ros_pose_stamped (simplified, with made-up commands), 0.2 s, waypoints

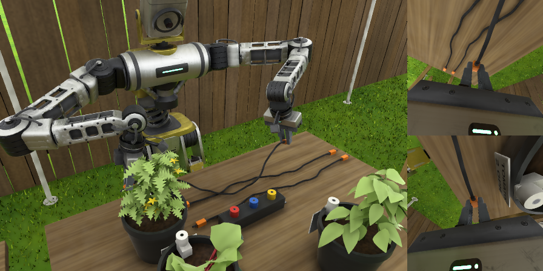R 298 -248 117, -4 -20 -98, 99 -12 -1, 14. L 383 287 141, -3 35 -94, -94 -33 -9, 14. Base. Camera 982 -401 668, -74 44 -51, 52 86 -1
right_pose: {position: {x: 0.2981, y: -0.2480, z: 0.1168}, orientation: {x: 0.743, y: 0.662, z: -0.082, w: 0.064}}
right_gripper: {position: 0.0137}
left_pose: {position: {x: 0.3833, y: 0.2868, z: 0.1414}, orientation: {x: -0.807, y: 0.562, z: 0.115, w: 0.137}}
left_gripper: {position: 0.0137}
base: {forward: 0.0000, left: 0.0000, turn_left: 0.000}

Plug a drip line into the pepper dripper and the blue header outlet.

right_pose: {position: {x: 0.3007, y: -0.1932, z: 0.1350}, orientation: {x: 0.782, y: 0.622, z: -0.030, w: 0.015}}
right_gripper: {position: 0.0000}
left_pose: {position: {x: 0.4332, y: 0.2788, z: 0.1699}, orientation: {x: -0.842, y: 0.528, z: 0.054, w: 0.099}}
left_gripper: {position: 0.0000}
